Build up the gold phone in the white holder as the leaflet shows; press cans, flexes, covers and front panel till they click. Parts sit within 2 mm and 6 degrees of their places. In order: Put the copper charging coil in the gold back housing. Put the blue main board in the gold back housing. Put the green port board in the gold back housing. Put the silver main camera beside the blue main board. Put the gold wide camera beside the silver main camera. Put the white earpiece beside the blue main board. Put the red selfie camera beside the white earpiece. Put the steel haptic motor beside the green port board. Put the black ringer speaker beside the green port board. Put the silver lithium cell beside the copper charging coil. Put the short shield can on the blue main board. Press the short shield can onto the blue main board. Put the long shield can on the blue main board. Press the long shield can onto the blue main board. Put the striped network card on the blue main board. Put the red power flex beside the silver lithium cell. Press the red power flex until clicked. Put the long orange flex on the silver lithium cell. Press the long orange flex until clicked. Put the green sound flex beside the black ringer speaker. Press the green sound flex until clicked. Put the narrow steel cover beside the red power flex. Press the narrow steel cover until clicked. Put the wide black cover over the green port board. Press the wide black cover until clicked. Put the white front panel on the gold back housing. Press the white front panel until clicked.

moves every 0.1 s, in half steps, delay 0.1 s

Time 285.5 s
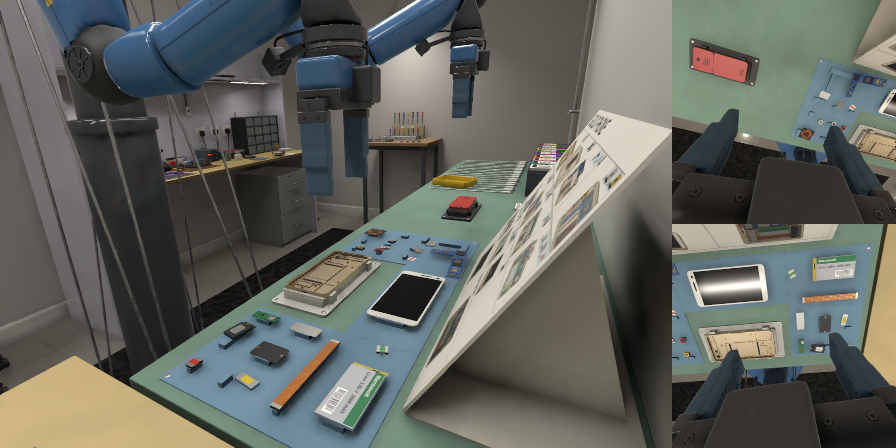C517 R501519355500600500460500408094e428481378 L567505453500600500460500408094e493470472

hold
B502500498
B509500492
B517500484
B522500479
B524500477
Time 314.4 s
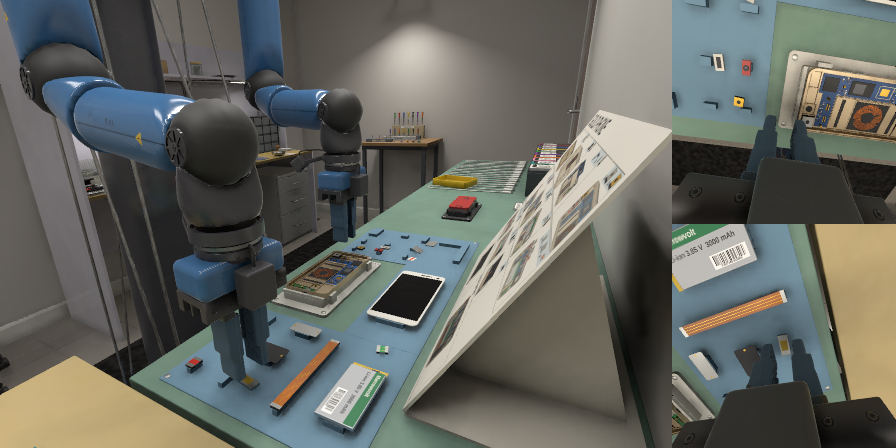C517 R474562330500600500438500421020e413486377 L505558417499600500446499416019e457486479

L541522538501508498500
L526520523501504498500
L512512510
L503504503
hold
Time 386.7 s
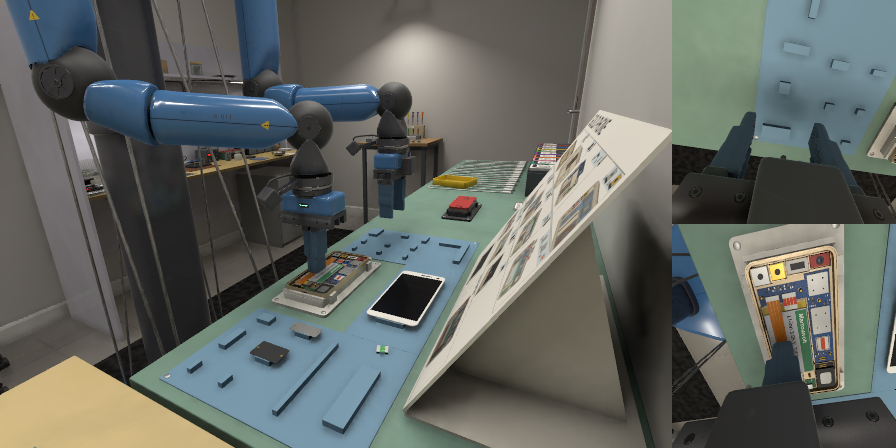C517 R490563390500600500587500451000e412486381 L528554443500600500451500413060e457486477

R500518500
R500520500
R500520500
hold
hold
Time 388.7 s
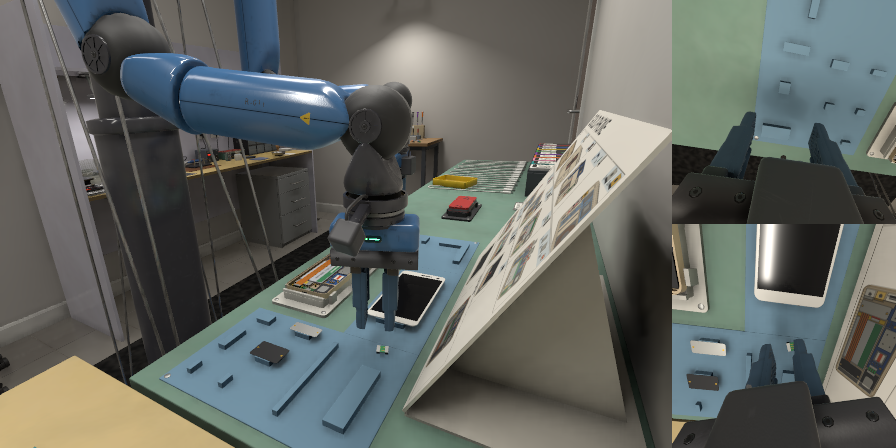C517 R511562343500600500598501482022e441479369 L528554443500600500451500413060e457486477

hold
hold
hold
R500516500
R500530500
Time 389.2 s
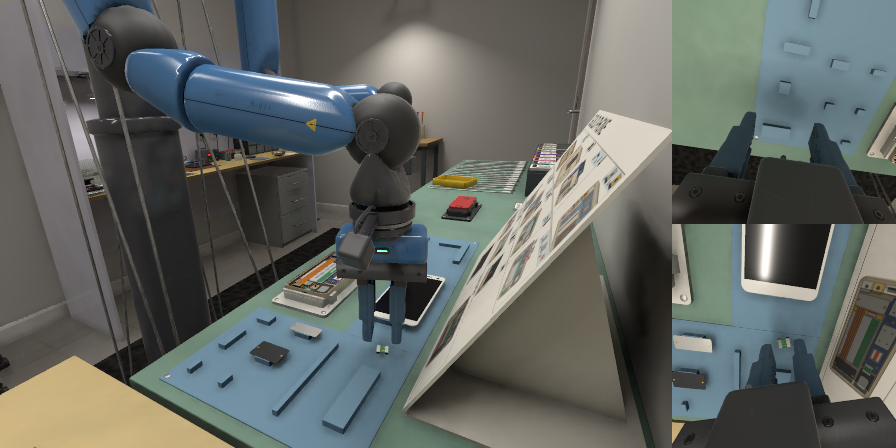C517 R512563342500600500598500482022e442479368 L528554443500600500451500413060e457486477

R500526500
R500514500
hold
hold
R499500502500498500488
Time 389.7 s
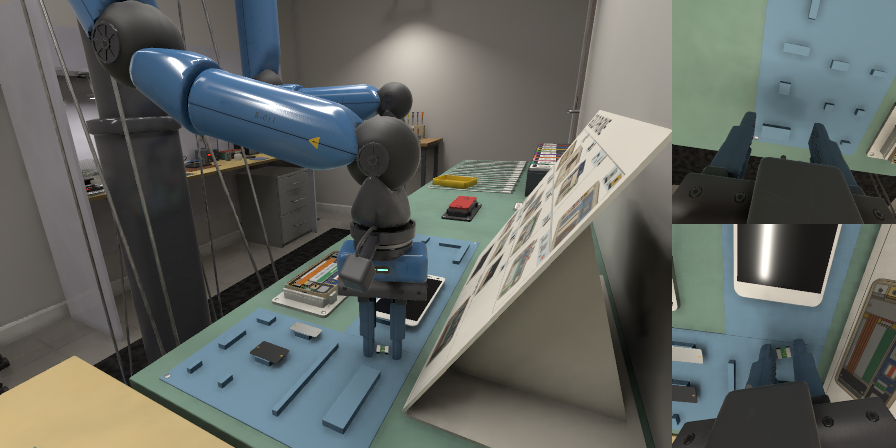C517 R512568342500600500598500482022e443478368 L529554443500600500451500413060e457486477

hold
hold
hold
hold
hold
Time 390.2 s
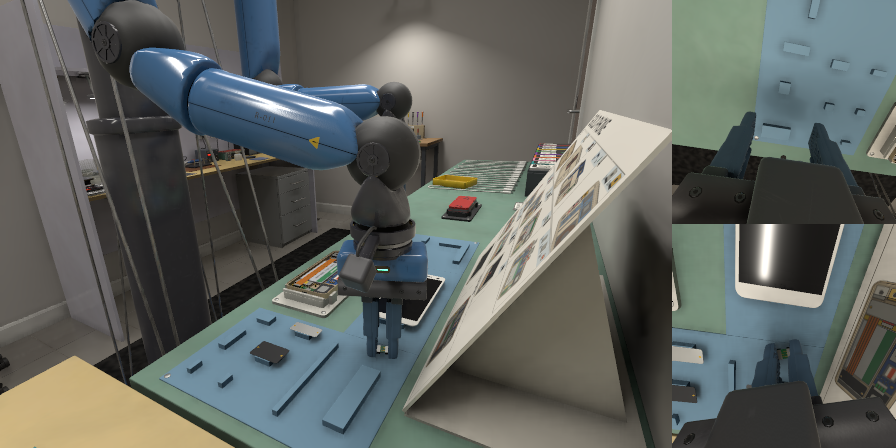C517 R512568342500600500599500483013e443478368 L529554443500600500451500413060e457486477

R500486500500500500496
R498474499500502500500
R496470507500510500500
R493472515500522500500
R487470528500542500500
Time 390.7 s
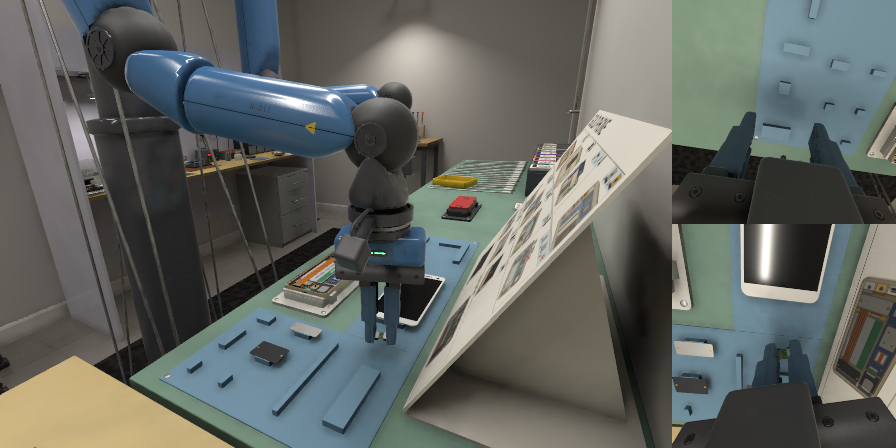C517 R511561345500600500596500470013e440480370 L528554443500600500451500413060e457486477

R479472542500560500500
R476482549500572500500
R475492553502576501500
R475498553502578501500
R475500553500578500500
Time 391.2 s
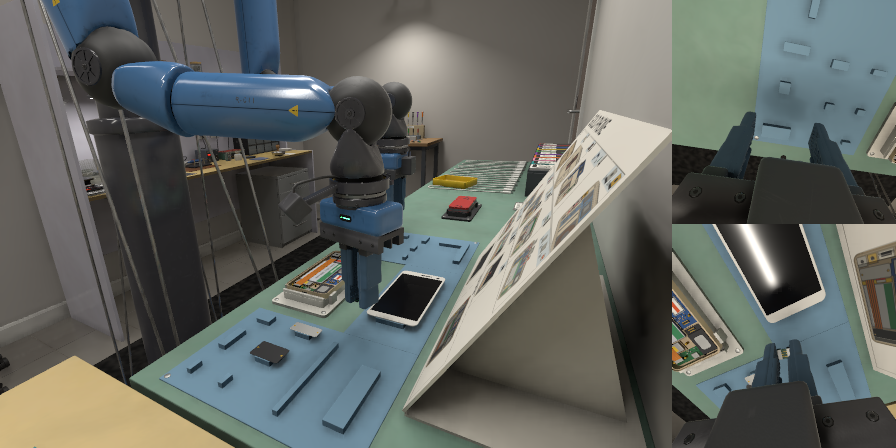C517 R506558357500600500560500420013e429483376 L528554443500600500451500413060e457486477

R473500553500578500500
R473500553500578500500
R476500551502578501500
R476500551502578499500
R476500549501574498500
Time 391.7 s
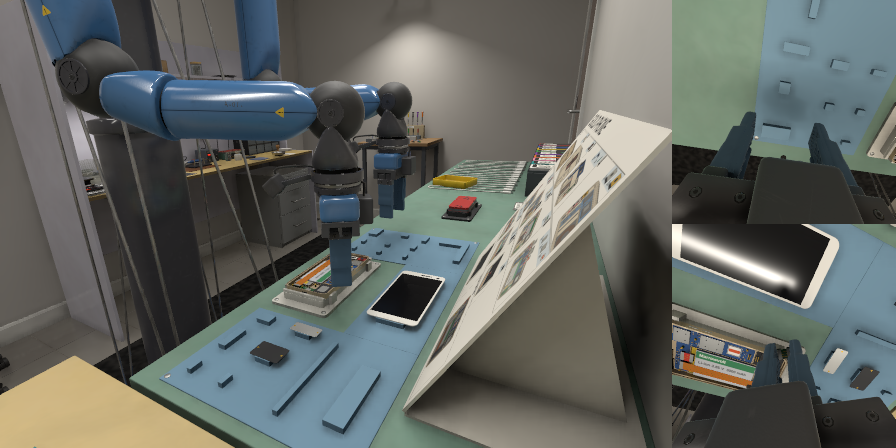C517 R498558373500600500483500401013e420485380 L528554443500600500451500413060e457486477

R478502545500568500500
R484508533502550501500
R492514520502530501500
R495510509500514500500
R499502502500504500500
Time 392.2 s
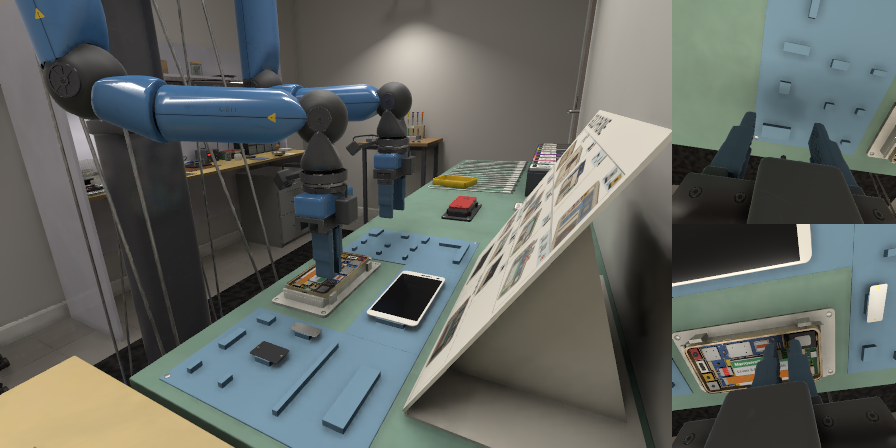C517 R495560379500600500452500412013e417486381 L528554443500600500451500413060e457486477

R500500500
hold
R498502499
R500510500
R500516500
R502512501
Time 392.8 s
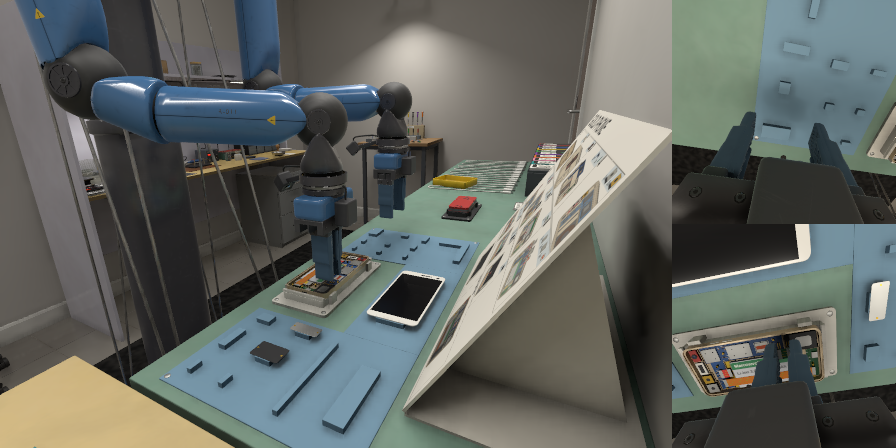C517 R495562379500600500452500412013e417485381 L528554443500600500451500413060e457486477

R500508500500500500510
R500502500500500500505
R500500500
hold
hold
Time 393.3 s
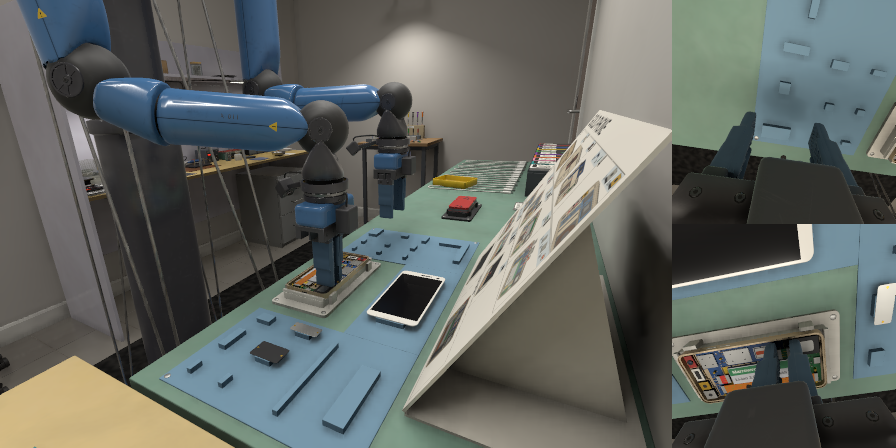C517 R495563379500600500452500412023e418485381 L528554443500600500451500413060e457486477

hold
hold
hold
R500492500
R500486500500500500482
R495490503
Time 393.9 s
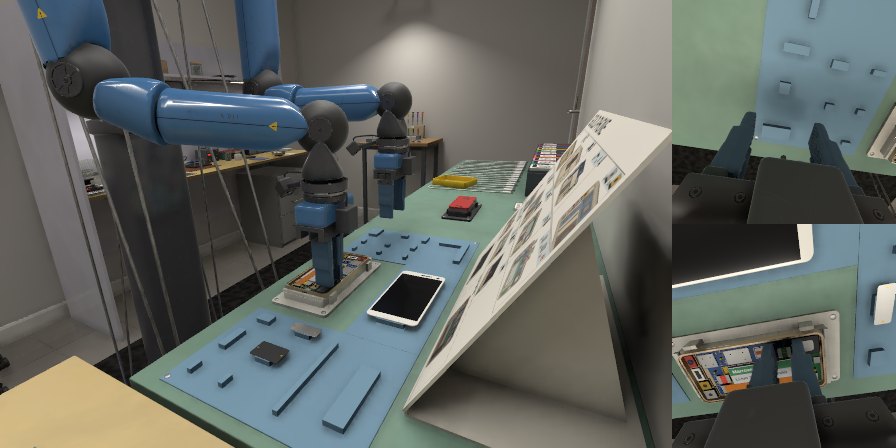C517 R495562379500600500452500412011e417485381 L528554443500600500451500413060e457486477

R491498503
R495502503
R499502502
R500504500
R500506500
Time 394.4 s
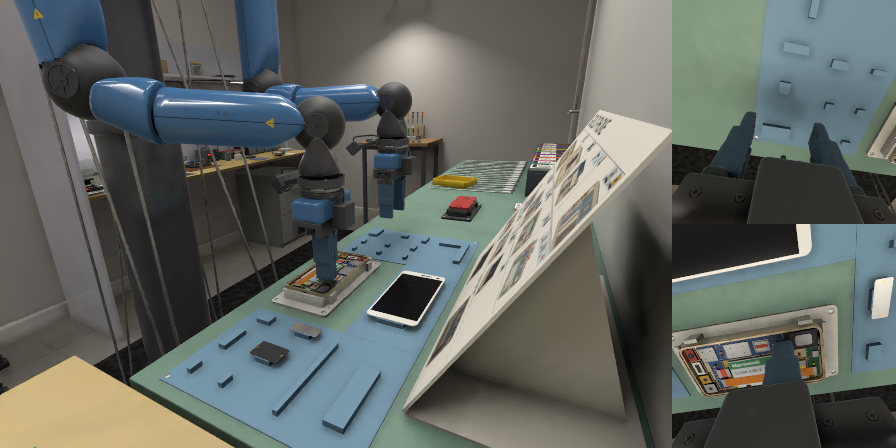C517 R494562380500600500452500412000e416486381 L528554443500600500451500413060e457486477

R500504500
R500504500
R500510500
R500514500
R498518499
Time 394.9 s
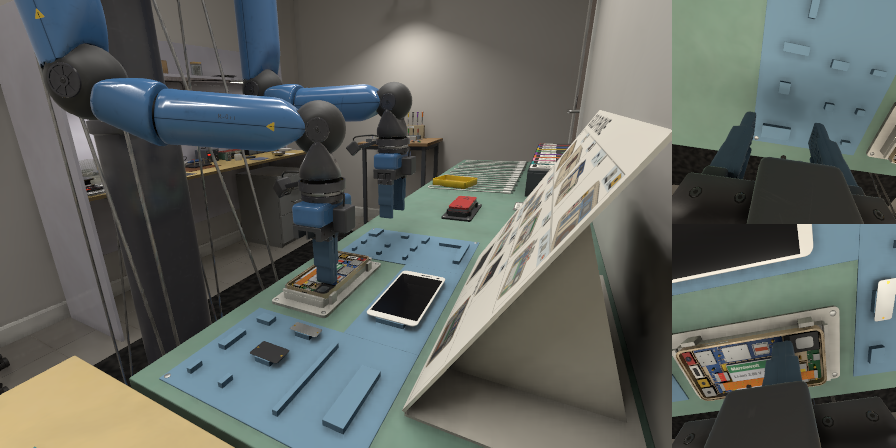C517 R494563380500600500452500412000e417485381 L528554443500600500451500413060e457486477

R498520499
R498520499
hold
hold
R498502499
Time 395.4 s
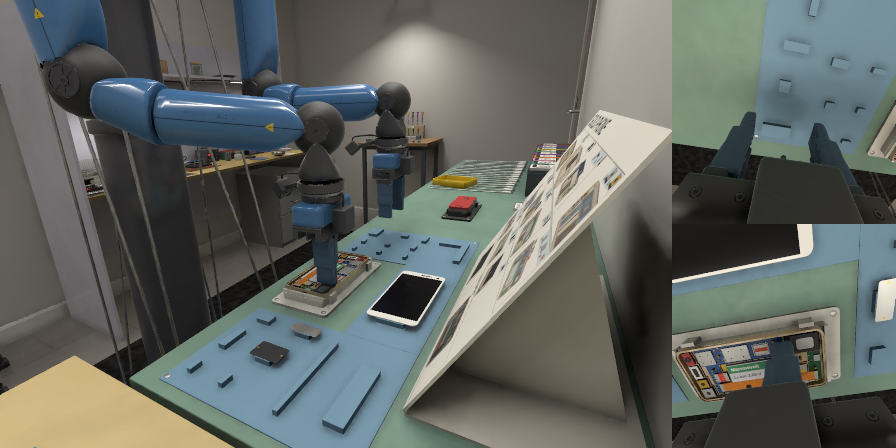C517 R494563380500600500452500412000e417485381 L528554443500600500451500413060e457486477

R499486498500500500524
R500474485
R500470466
R499480435
R499492408
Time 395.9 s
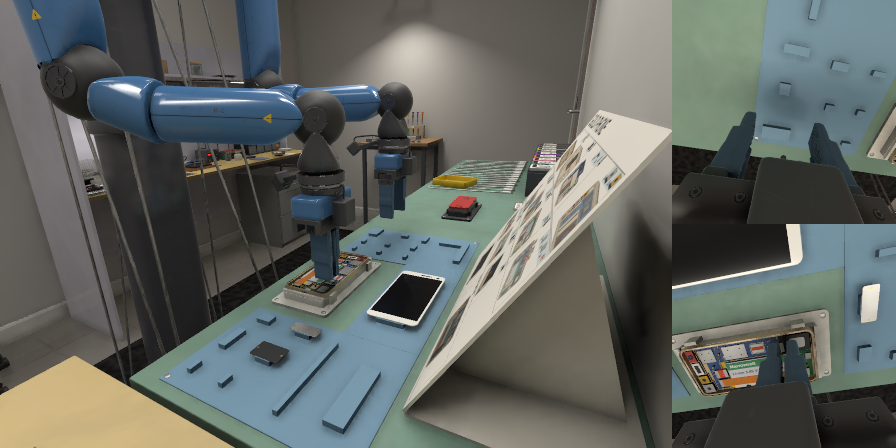C517 R494558372500600500452500412024e416486380 L529554443500600500451499413060e457486477

R501504396
R502512398499502502500
R503518423
R502518453
R500512479
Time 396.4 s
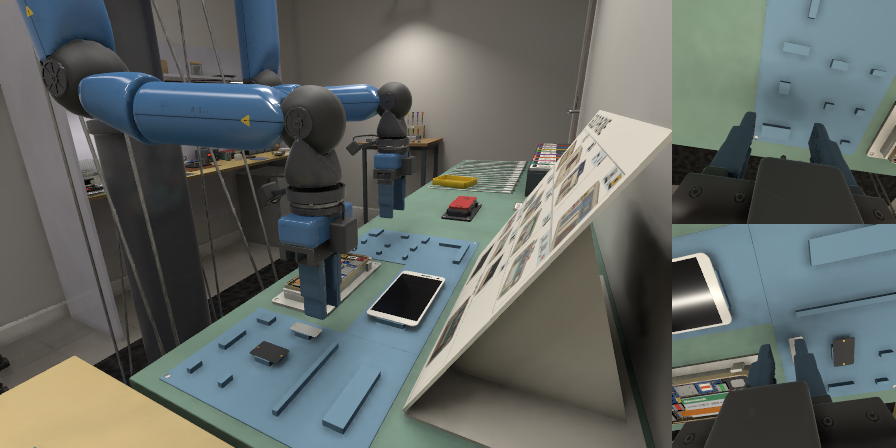C517 R494561350499600500451500413024e421485376 L529555443500600500451500413060e457486477

hold
hold
hold
R500516500
R500530500
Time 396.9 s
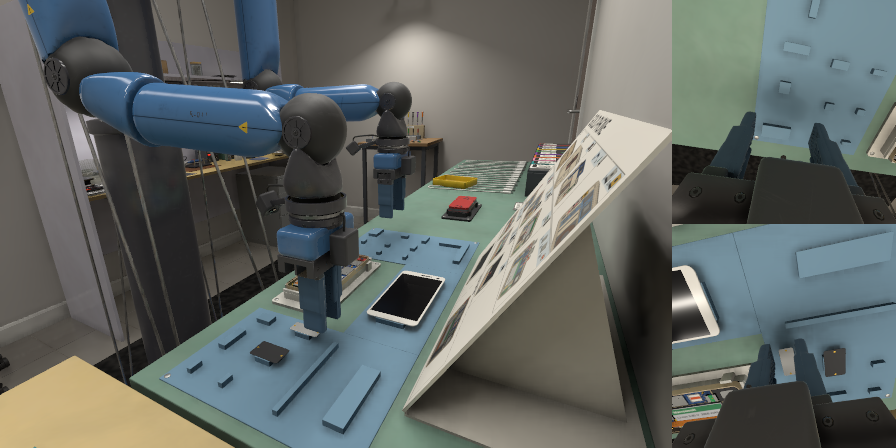C517 R494563349500600500451500413024e422485376 L528554443500600500451500413060e457486477

R500524500
R500512500
hold
R500500500
R500500500501500498490
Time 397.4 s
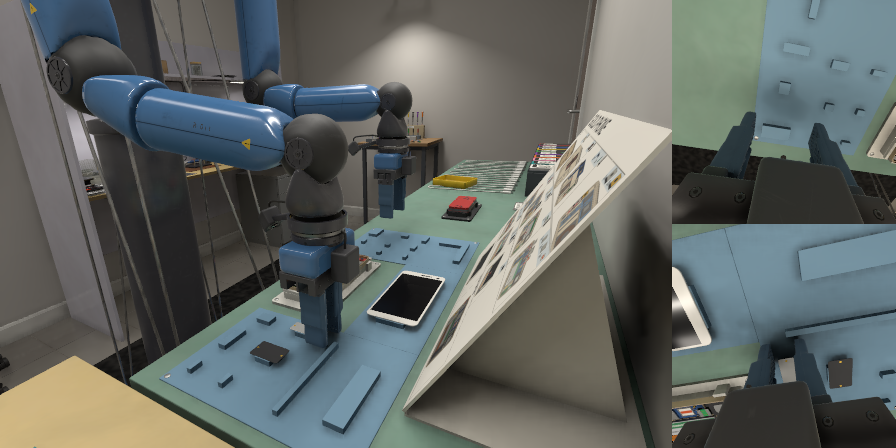C517 R494567349500600500451500413024e423485375 L528554443500600500451500413060e457486477

hold
hold
hold
hold
hold
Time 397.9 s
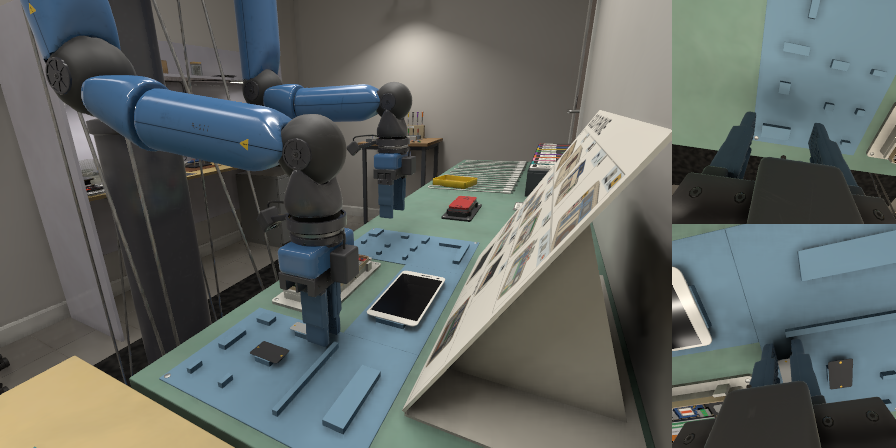C517 R494567349500600500451500413017e422485376 L528554443500600500451500413060e457486477

hold
R500500500500500500496
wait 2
R500486500
R499474502
R500470513
R506472529
R512474556
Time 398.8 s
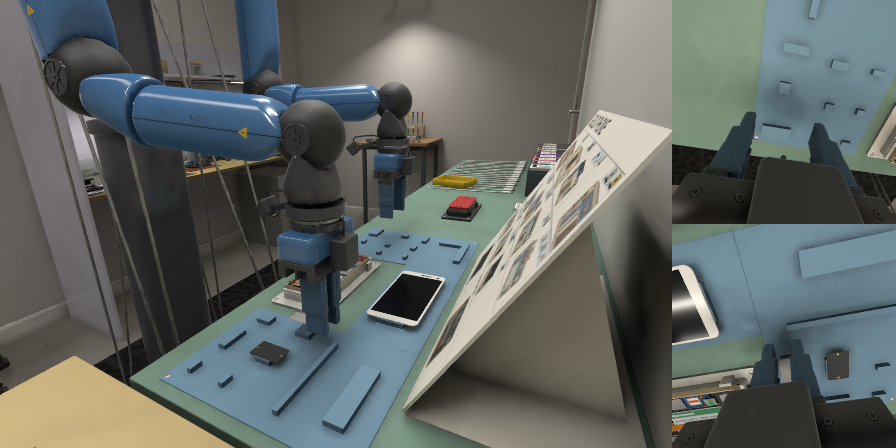C517 R495561352500600500451500413017e421485377 L528554443500600500451500413060e457486477

R516478582
R519486596
R519496602
R520500605
R519500602502498501500
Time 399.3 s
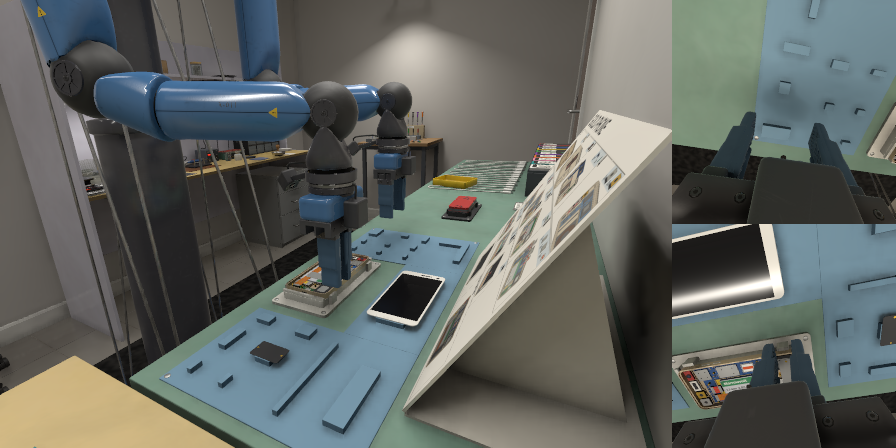C517 R500558375500600499451499413017e421485380 L528554443500600500451500413060e457486477

R520500598
R519502589
R513508567
R509514540
R503510518
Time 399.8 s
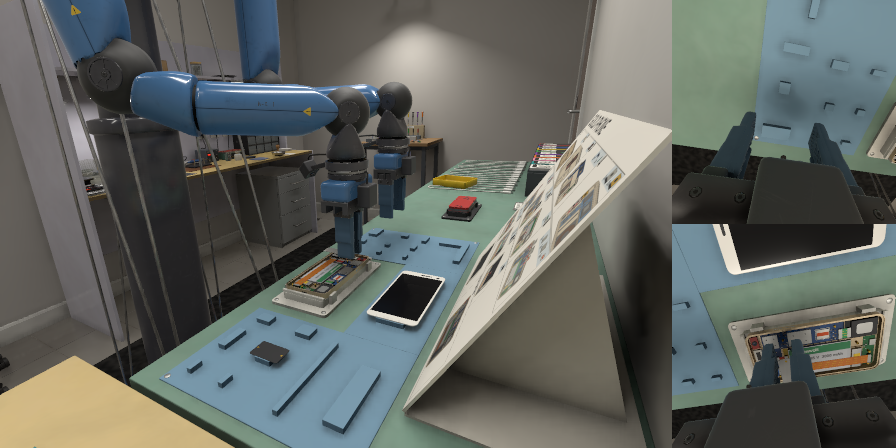C517 R504559397500600500452499412017e428484384 L529554443500600500451500413060e457486477

R501502504
hold
hold
R500510500
R500518500
